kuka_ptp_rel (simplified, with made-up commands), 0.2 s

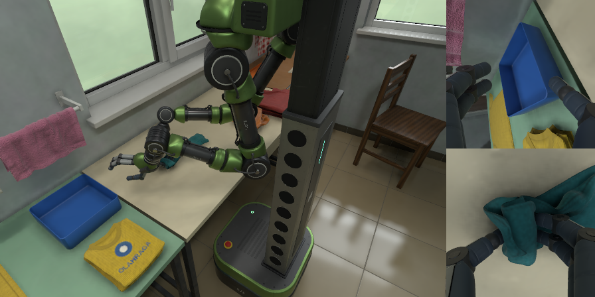R joints -46 22 77 28 -75 128, 441 206 165, 1 -7 -100, 10 -99 7, 24, tips 0 -18 142, 12 25 145, -12 22 145. L joints 38 -21 136 10 -92 1, 415 435 301, 78 45 -44, -29 -37 -88, 70, tips 0 44 146, 12 -44 147, -12 -43 147. Torso joints 582. Base. Camera -327 809 979, 46 -63 -62, -82 -57 -3

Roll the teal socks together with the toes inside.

R: PTP_REL {A1 -0.11, A2 -0.10, A3 0.23, A4 -0.56, A5 -0.12, A6 0.12}
R: GRIP(29.5)
R: SET_thumb({thumb_x 0.0, thumb_y -2.1, thumb_z 1.2})
R: SET_index({index_x 0.0, index_y -0.2, index_z 0.6})
R: SET_middle({middle_x 0.0, middle_y -1.0, middle_z 0.2})
L: PTP_REL {A1 0.00, A2 -0.06, A3 0.07, A4 0.00, A5 0.01, A6 0.00}
L: GRIP(70.0)
